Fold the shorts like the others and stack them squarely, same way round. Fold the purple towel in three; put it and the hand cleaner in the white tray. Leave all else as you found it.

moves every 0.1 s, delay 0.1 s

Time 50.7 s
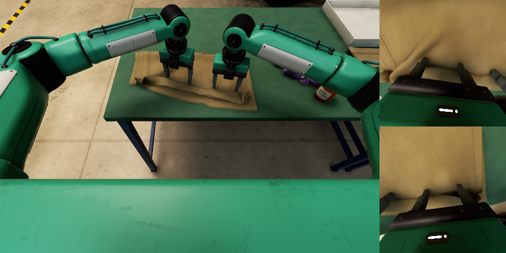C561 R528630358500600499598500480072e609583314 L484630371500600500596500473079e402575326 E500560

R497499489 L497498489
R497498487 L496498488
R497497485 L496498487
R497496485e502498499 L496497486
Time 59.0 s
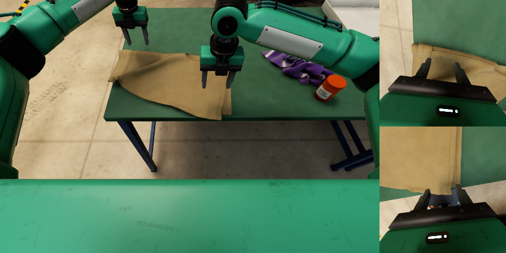C561 R515610343500600500600500499065e604570320 L443617407500600500600500499060e396565326 E500560

B498516488
B498520485
B498523482
B498527479
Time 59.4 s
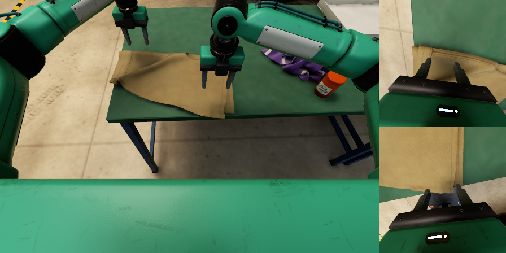C561 R515610343500600500600500499065e604571320 L443616407500600500600500499060e397565326 E500560

B497532477
B497536474
B497539471
B497542468
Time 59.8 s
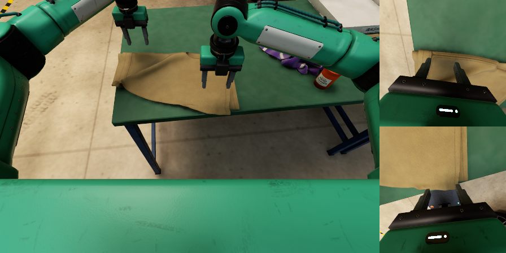C561 R515610343500600500600500499065e604571320 L443616407500600500600500499060e397565326 E500560

B497546466
B497549464
B497552461
B496555459
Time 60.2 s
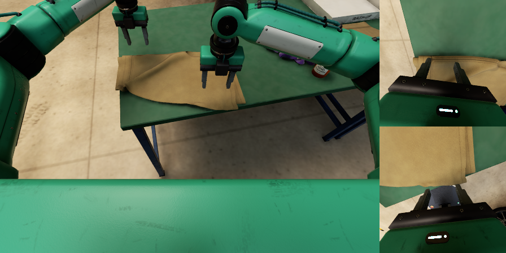C561 R515610343500600500600500499065e604571320 L443617407500600500600500499060e397565326 E500560

B496558457
B496561455
B496563453
B496565452
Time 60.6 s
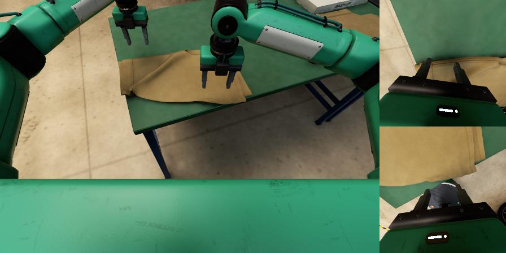C561 R515610343500600500600500499065e604571320 L443617407500600500600500499060e397565326 E500560

B497567450
B497569449
B496571447
B496572446
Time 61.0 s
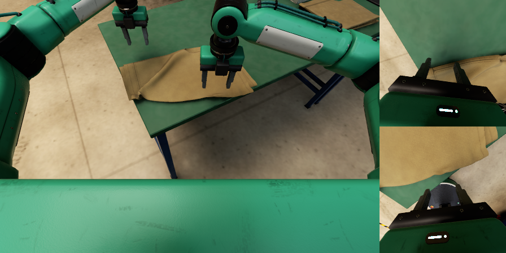C561 R515610343500600500600500499065e604571320 L443617407500600500600500499060e397565326 E500560

B496573445
B496574445
B496576445
B496576444
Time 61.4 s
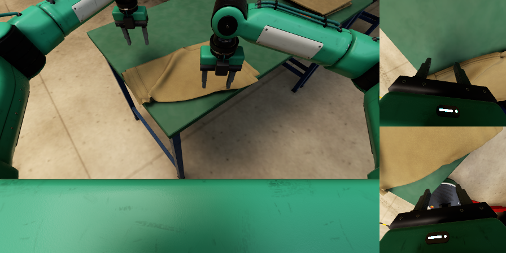C561 R515610343500600500600500499065e604571320 L443617407500600500600500499060e397565326 E500560

B496576444
B496576443
B496576443
B497576444
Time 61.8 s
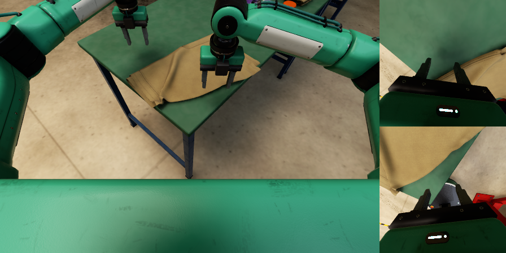C561 R515610343500600500600500499065e604571320 L443617407500600500600500499060e397565326 E500560

B497575445
B496574445
B496574445
B496572446
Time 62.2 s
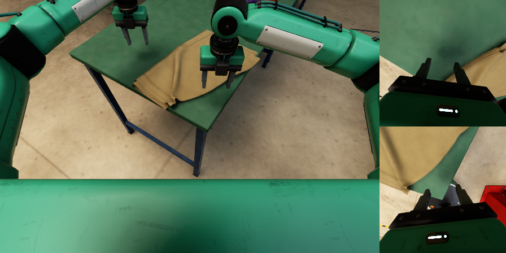C561 R515610343500600500600500499065e604571320 L444617407500600500600500499060e397565326 E500560

B496571447
B496569449
B496568450
B497565451
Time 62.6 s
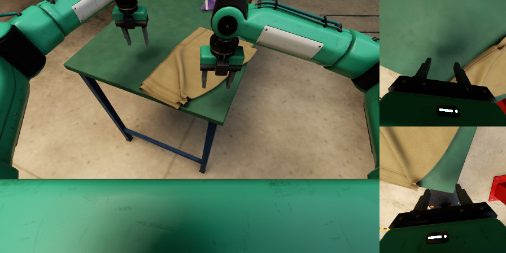C561 R516610343500600500600500499065e604571320 L444617407500600500600500499060e397565326 E500560

B497563453
B496560455
B496558457
B497555459
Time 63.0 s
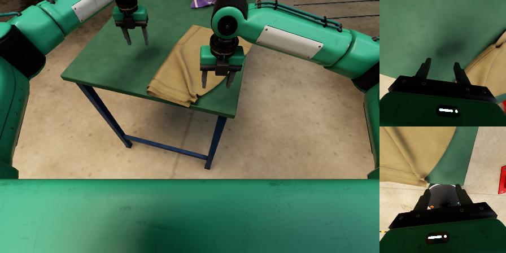C561 R516610343500600500600500499065e604571320 L444617407500600500600500499060e397565326 E500560

B497552461
B496549464
B496546466
B497543468
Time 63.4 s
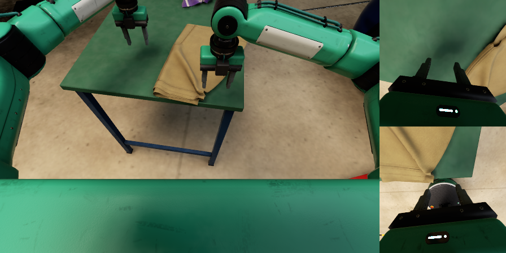C561 R516610343500600500600500499065e604571320 L444617407500600500600500499060e397565326 E500560

B498539471
B498535474
B497532476
B497528479
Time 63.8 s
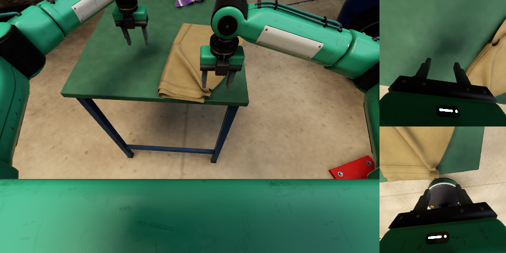C561 R516610343500600500600500499065e604570320 L444617407500600500600500499060e397565326 E500560

B498524482
B498520485
B499516488
B499512491
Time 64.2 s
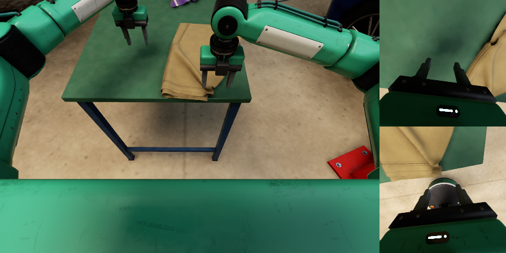C561 R516610343500600500600500499065e604570320 L444617407500600500600500499060e397565326 E500560

B499508494
hold
hold
hold
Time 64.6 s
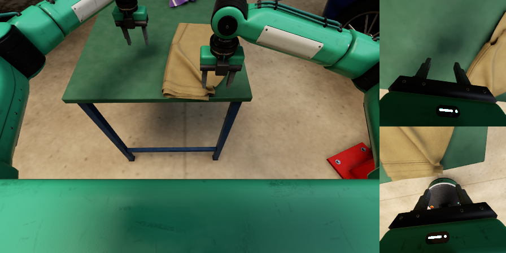C561 R516610343500600500600500499065e604570320 L444617407500600500600500499060e397565326 E500560

hold
hold
R499498496503495497503 L503495487503495497503
R499497494506489494505e495486505 L507490474506489494506
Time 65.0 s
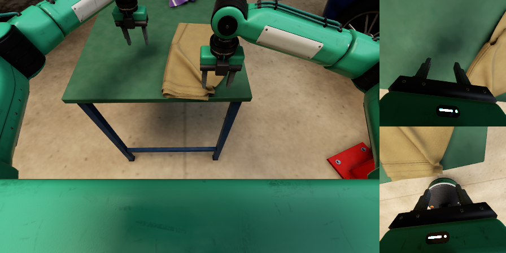C561 R515610342502600501600498502068e603570320 L444616405502600501600498502063e394565324 E500560

R498495492508487493500e493481506 L507488468508487493500
R499495492508487493500e494480505 L509488469508487493500
R500496492507488493500e492482505 L510489470507487492500
R500497493507488493505e494481504 L510490471507487492504
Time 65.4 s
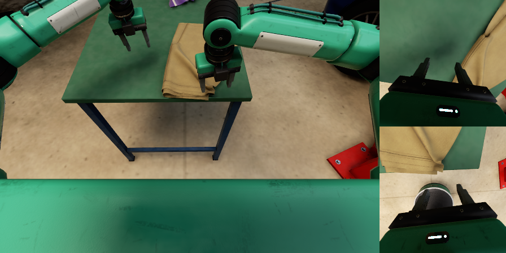C561 R515608340511598514597486520070e601561323 L448611393511598514597487520066e379568316 E500560

R499497493507487492500e492483505 L509490470507487493500
R499496493508487492500e492481505 L509488470507488493503
R500497493507488493500e493482503 L508491470507488492500
R499494493507488493505e493478503 L509487471507487492500
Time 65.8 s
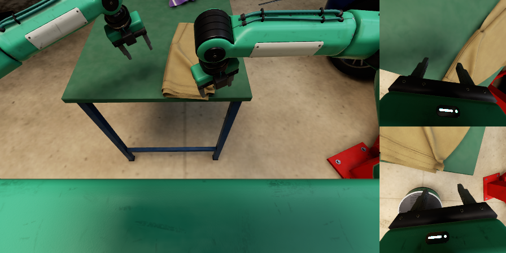C561 R515607337518595528589473536075e598552324 L452607380517594528589473536073e369569308 E500560

R499497492507487493500e491484503 L509490469506487493500
R500496493507487493500e491488503 L510489470507488493506
R499500493507487493500e490485503 L510497471507488493500
R497504494508488493505e485478503 L510503472507488493503
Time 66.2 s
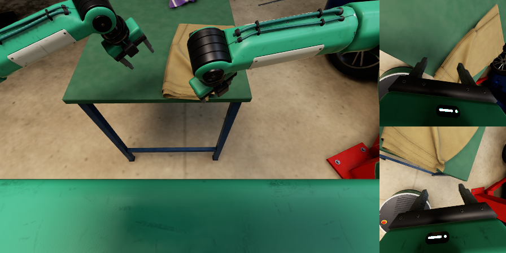C561 R514608335521589541577459549080e594547326 L455605368521589542577459549079e362572302 E500560

R496505496508488493500e485484503 L510506473507487493500
R496504496507487493500 L509504473507487493504
R497505495507487493500 L510505473507488493500
R497505495507488493505 L511505473507488493503
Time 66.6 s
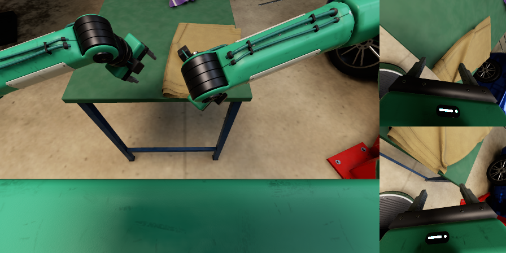C561 R513609333520581555562446557085e588541327 L459606356521581555562446557086e360576299 E500560

R497505495507488493500 L511505473507487493500
R497505495507487492500 L510505473507487493503
R497506495508487492500 L510505472507487493500
R497505495508488493505 L510505472508487493504
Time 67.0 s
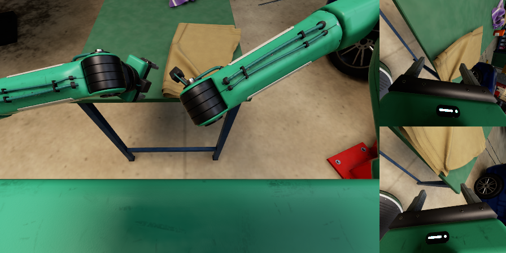C561 R511611331517572567544433560090e581540329 L464609345517572567544434561092e363584299 E500560

R497505495507488493500 L510506473508488494500
R497506496507487493500e485495502 L510507476507488494500
R496511502507487493500 L510514487507487493500
R495517509507487493503 L509520499507487493503
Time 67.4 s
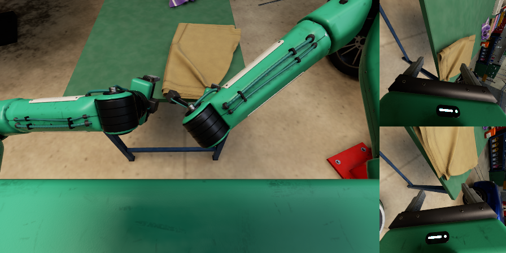C561 R509615331511563577524423559095e575539331 L468613336511563577524423559096e371596300 E500560

R494520512507488493500 L509524505507487494500
R494520513507488493500 L510524505507487493500
R494519512508487493500 L509524504508487493500
R495519513507488493500e487502502 L508523506507488494500
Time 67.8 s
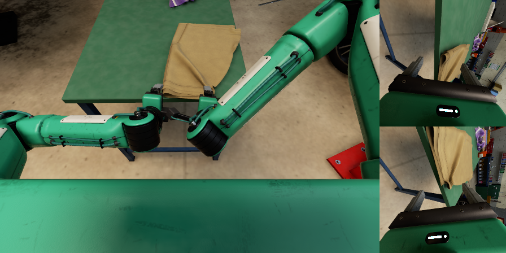C561 R506624337501553585505415553098e569541332 L471623338501553585505415553099e380609299 E500560

R497520520504493496500e494503501 L505521517504493496500e508510498
R499520526e508512501 L501518526502498499500e499498500
R500513518e512511501 L499510519
R501504505e507506500 L500503506
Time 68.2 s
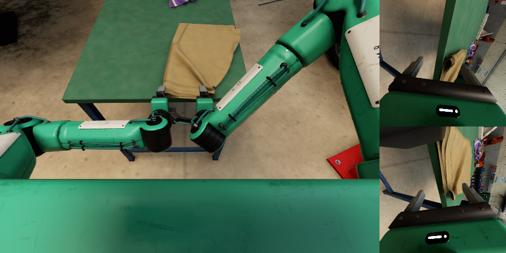C561 R505632345498550587499413550098e569545332 L472631346497550587499413550099e381611298 E500560

hold
hold
hold
hold
hold
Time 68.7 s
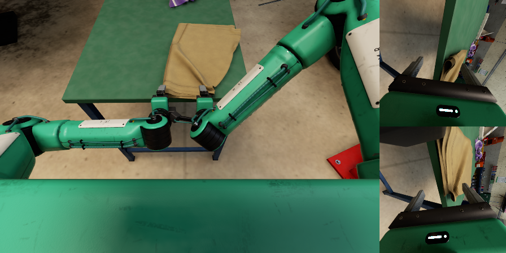C561 R506632345498550586499413550098e570545332 L472631346497550587499413550099e381611298 E500560

R501499500
hold
hold
hold
R502509504e508514500 L500503508
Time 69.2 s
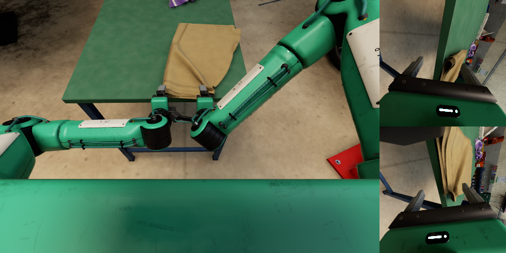C561 R506632346498550586499413550098e570545332 L472631346497550587499413550099e381611298 E500560

R503518508e516526500 L500507515
R503517507e513526499 L500509512
R501510502e510517500 L501508504
R500506499e508515498 L500508499e500502499
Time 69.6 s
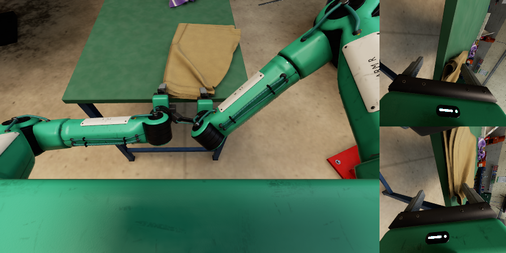C561 R506639348498550586499414550098e575555332 L472635351497550587499413550099e381611298 E500560

R500506499e508515498 L500508499e499503498
R500506500e507515498 L500507500
R501506500e506513498 L500507500
R501503500e506507499 L501504500
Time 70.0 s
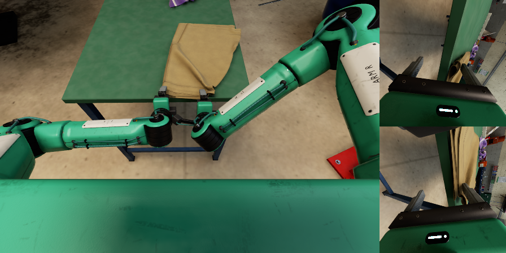C561 R506642348498550586499414550098e578561331 L472638351497550587499413550099e381612297 E500560

hold
hold
L500499499
R500500499
R500501499e503505499 L501501499
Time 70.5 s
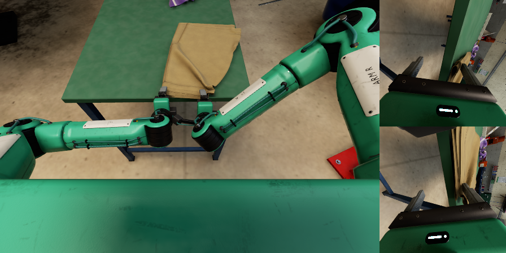C561 R506641349498550587499413550098e578561331 L472639351497550587499413550099e381612297 E500560

R500501499e508509498 L502503499
R501502500e508511497 L502505499
R501502500e508511497 L502505499
hold
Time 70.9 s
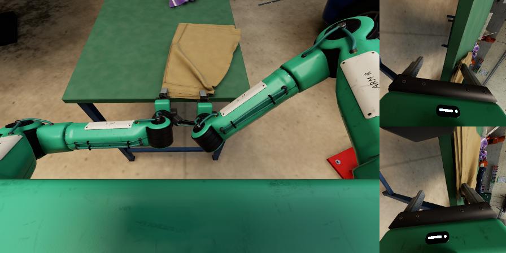C561 R506643349498550587499413550099e581566330 L473641351497550587499413550099e382613297 E500560

hold
hold
R501498499 L500495501
R501495500 L500490503
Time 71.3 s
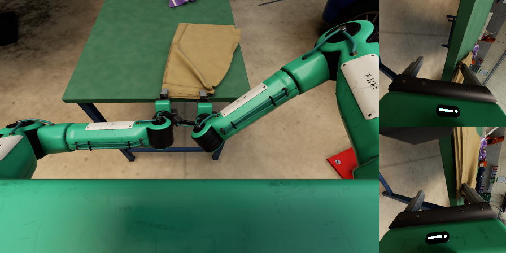C561 R506642349498550587499413550099e581566330 L473640352497550587499413550099e382613297 E500560

R500496502 L501491508
R500498503 L501497512
R500501502 L501502509
R500502500 L500504503
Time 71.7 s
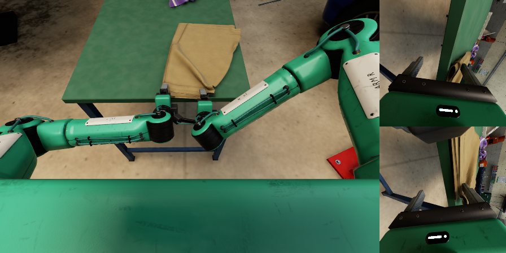C561 R506642350498550587499413550098e582565330 L473639355497550587499413550099e382612298 E500560

R500503499 L500506499
R500503499 L500506499
R500503499
L500501499
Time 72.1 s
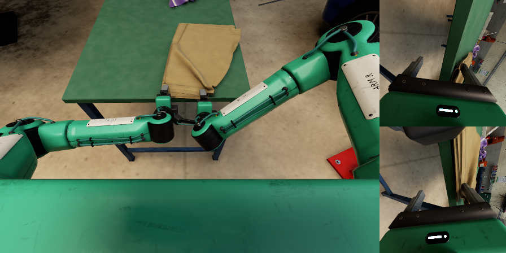C561 R506643350498549587499413549099e582566330 L473641356497550587499413550099e382613298 E500560

R501502497 L500500495
R501502495 L501500492
R500501494 L501500491
R500501494 L501500490
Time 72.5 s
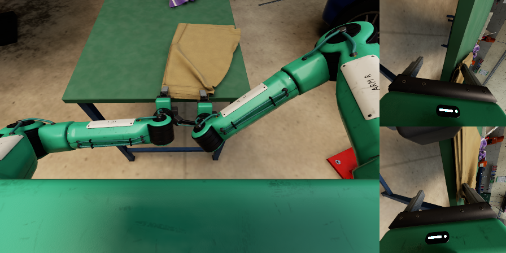C561 R506643349498549587499413549099e581567330 L473642353497550587499413550099e382614297 E500560

R500502494 L500500490
R501502493 L500499490
R501501493 L500499490
R501501494 L501500490e500499501
